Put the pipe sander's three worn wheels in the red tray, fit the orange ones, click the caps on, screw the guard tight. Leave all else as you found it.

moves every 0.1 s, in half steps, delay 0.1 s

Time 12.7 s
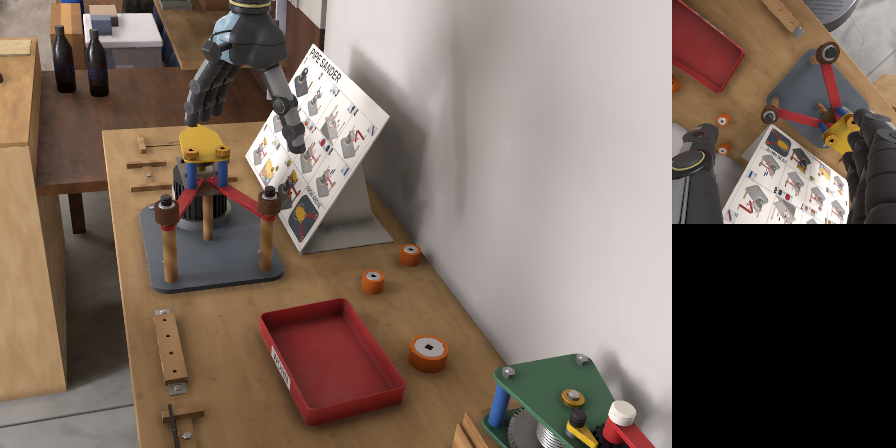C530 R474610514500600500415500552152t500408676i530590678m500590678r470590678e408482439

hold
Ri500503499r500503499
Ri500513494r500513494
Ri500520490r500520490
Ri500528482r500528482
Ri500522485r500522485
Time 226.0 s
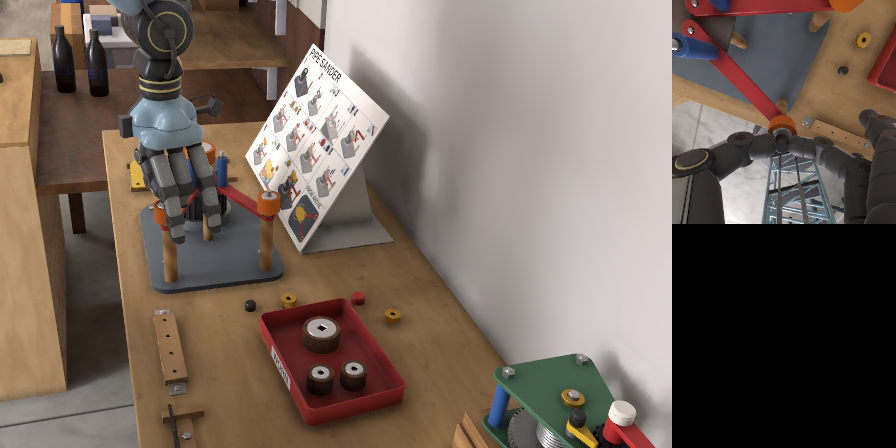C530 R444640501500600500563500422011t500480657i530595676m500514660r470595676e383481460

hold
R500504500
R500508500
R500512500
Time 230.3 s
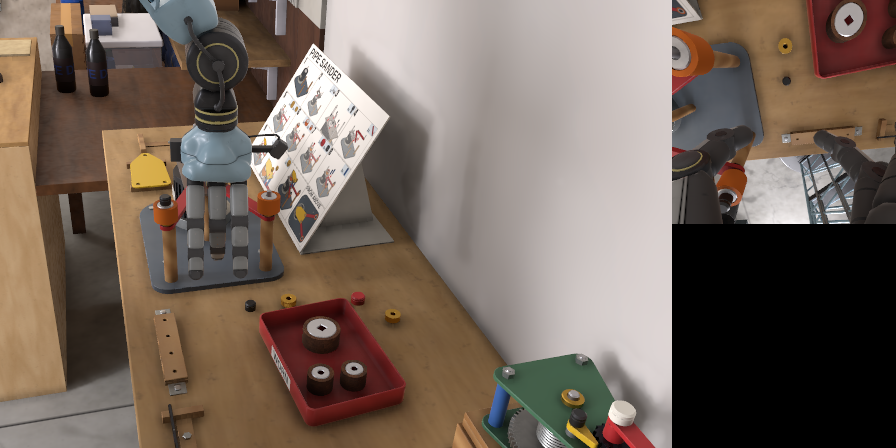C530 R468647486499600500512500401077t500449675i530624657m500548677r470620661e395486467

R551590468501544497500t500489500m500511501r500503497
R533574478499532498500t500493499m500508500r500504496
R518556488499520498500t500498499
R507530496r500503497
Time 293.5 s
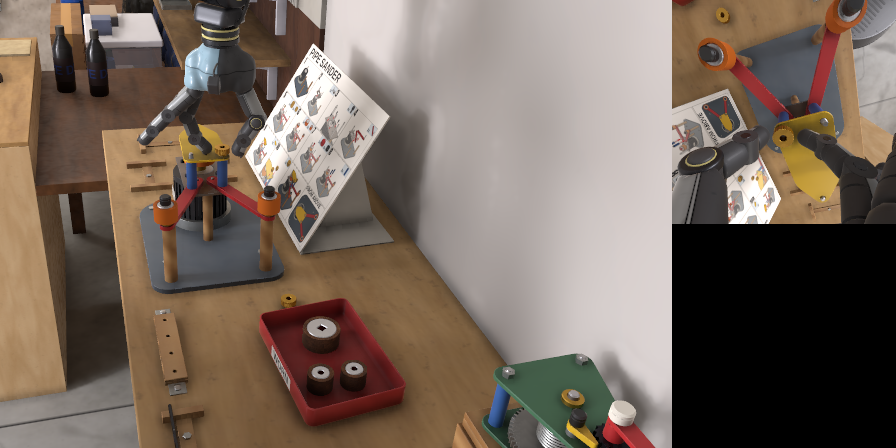C530 R460630537500600500400500493033t500470676i530625657m500527678r470622659e414490458

R498500501500406500500
R499500498500408500500
R500500500500420500500
R500500500500438500500e538512475
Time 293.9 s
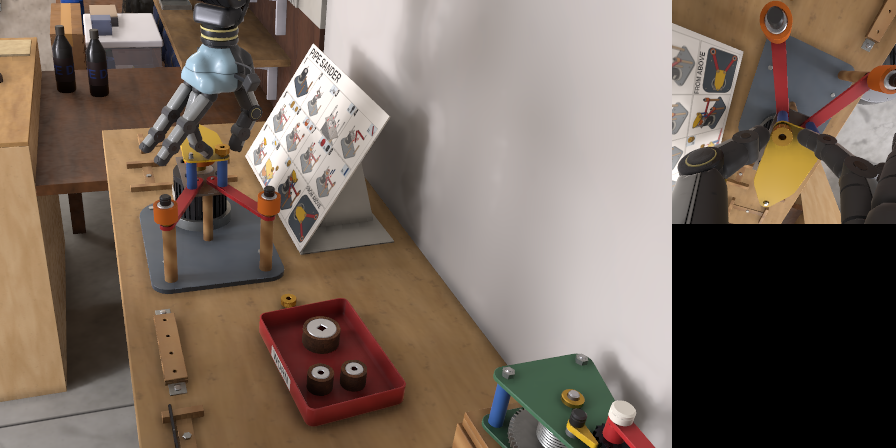C530 R460630537501600500428501431033t500470676i530625657m500527678r470622659e418491455

R498500501500466500500
R502500499501488502500
hold
hold
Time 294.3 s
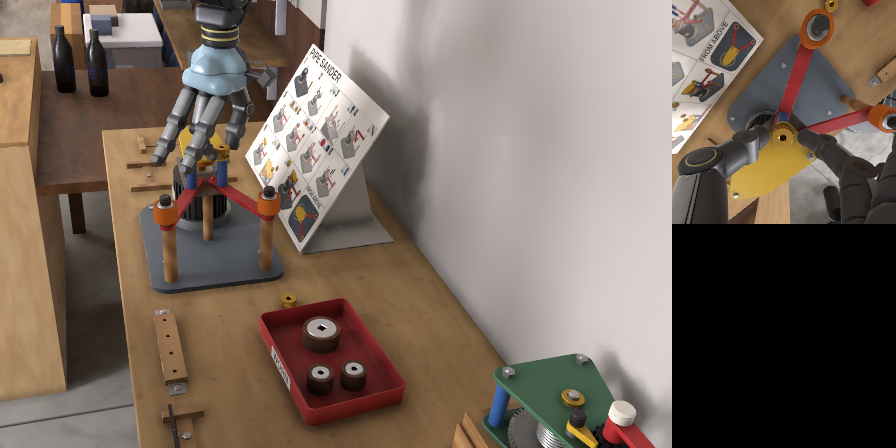C530 R460630537500600500451500413033t500470676i530625657m500527678r470622659e423492451

hold
hold
hold
R498500501
hold
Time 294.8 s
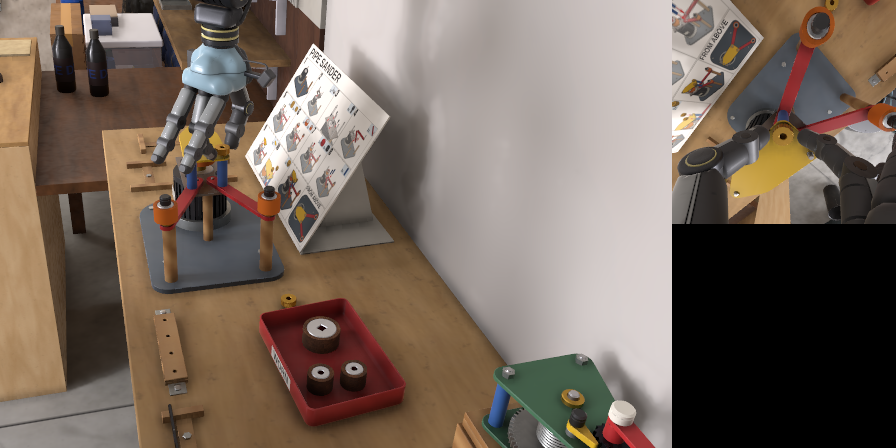C530 R460630537500600501451501413033t500470676i530625657m500527678r470622659e423492451

hold
hold
R500500500500504500500t500502500m500499500r500503498
R500502500500506500500t500505500m500495500e509504496
R500502500500506500500t500505500e509504496
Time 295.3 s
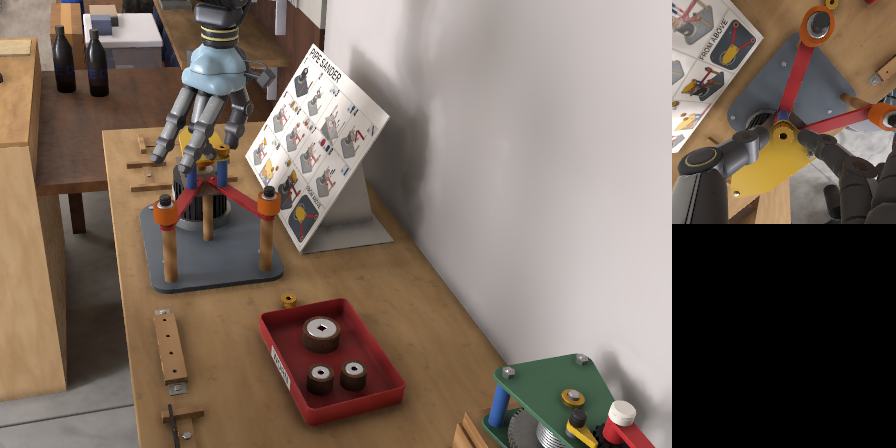C530 R460630537500600501450501413033t500471676i530625657m500527678r470623659e423492451

Rt500505500m500495500e505504497
Rt500505500m500495500
R500500500500504500500t500504499m500495499
R500500500500522500500t500511496i500495504m500484494r500495505
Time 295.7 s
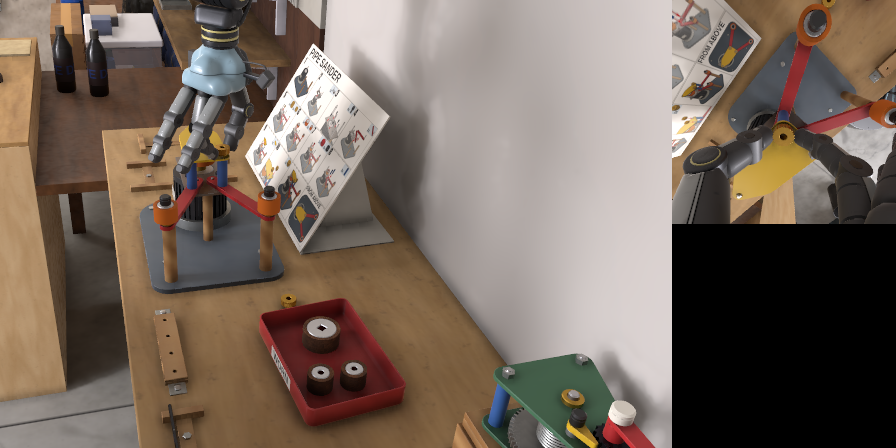C530 R460630537500600501448500415023t500475676i530625657m500522678r470624657e424493451

R499500498500546500500t500518492i500493506m500473488r500493506
R499500498499572498500t500520491i500493506m500471486r500493506
R499498498500590500500t500522491i500492506m500470486r500490508
R499498498500598500500i500492506r500493505
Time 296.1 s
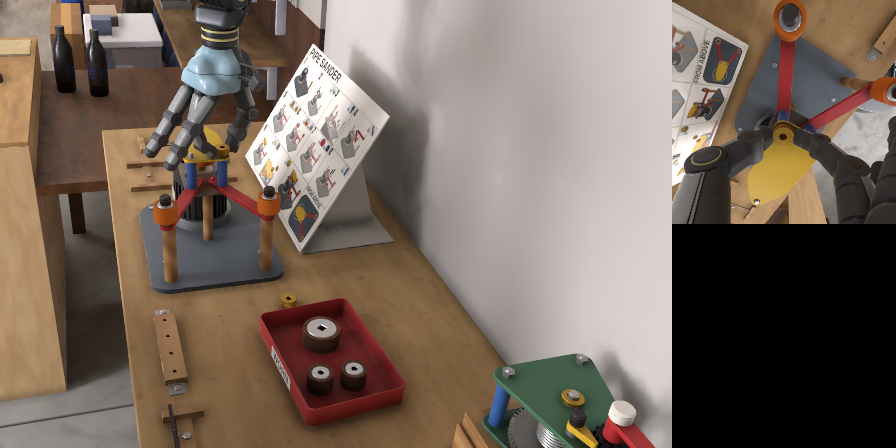C530 R460631537500600500425500434020t500476676i530619662m500519677r470617664e422492453

R501498497500598500500i500492506m500471487r500495503
R501498497500598500500i500492505r500497502
R499498496500600500500i500492505
R499498496500600500500t500521492i500492505
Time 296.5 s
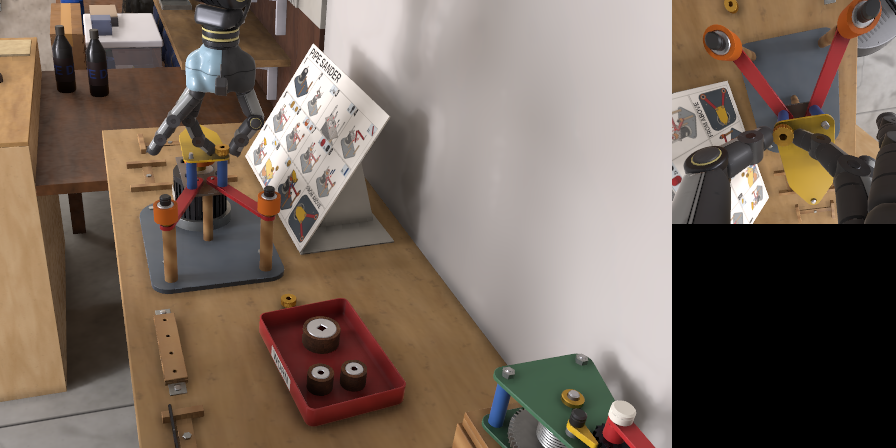C530 R460631538500600501400500498019t500477675i530610669m500519677r470605672e416491457

R498498497498600501500i500492505
R498498497498598501500
R498498497499598498500
R495498496499596498500
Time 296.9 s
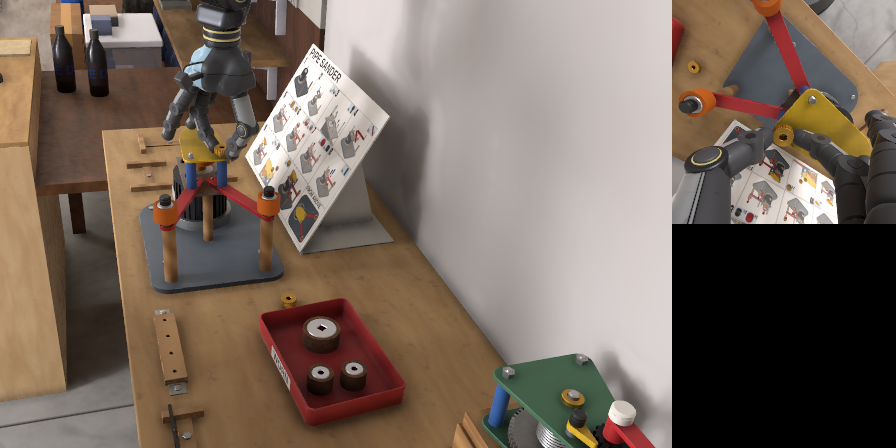C530 R460631538499600501423499564019t500477676i530601674m500519677r470605672e411490461

R495498496500596500500
R496498498500596500500
R496498498500594500500
R494498499500594500500
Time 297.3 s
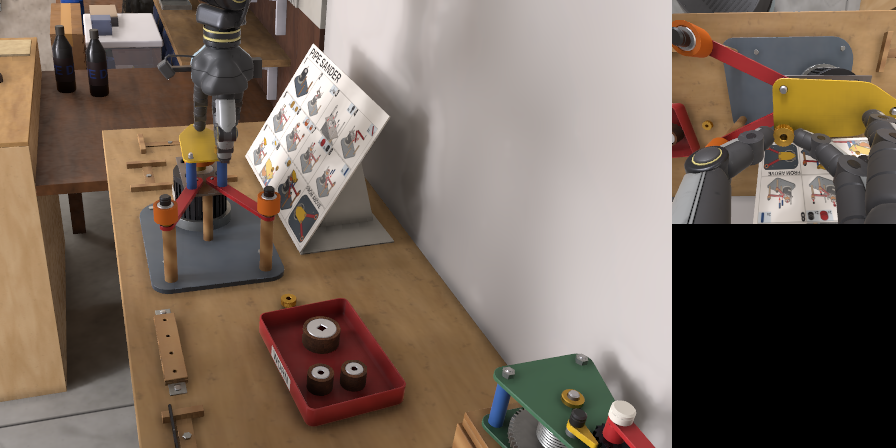C530 R460631537500600501482499598019t500477676i530599675m500520678r470605672e406489465

R494498499500596500500
R494498499498596501500
R493498500498594501500
R494498502500594500500
